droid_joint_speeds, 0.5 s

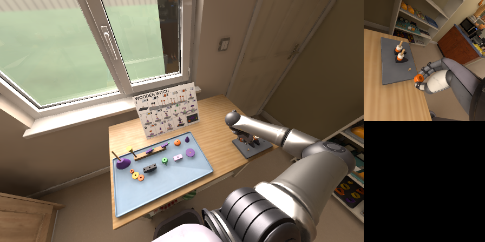R joints 142 90 18 105 61 100 -19, 327 -490 140, 14 -14 -98, -76 -65 -1, 16, tips 12 25 104, 20 54 106, 5 52 104, -8 35 49. Torso joints 830. Base. Head -23 49. Camera 122 -34 720, 61 -26 -75, -40 -92 0

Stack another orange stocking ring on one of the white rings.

[-0.14, 0.31, 0.38, -0.43, -0.44, -0.50, -1.04, 0.98, -0.001, -0.005, 0.000, 0.001, 0.004, 0.001, 0.000, 0.005, 0.001, 0.000, -0.002, 0.005, 0.001, 0.000, 0.000, 0.000, 0.00, 0.00]
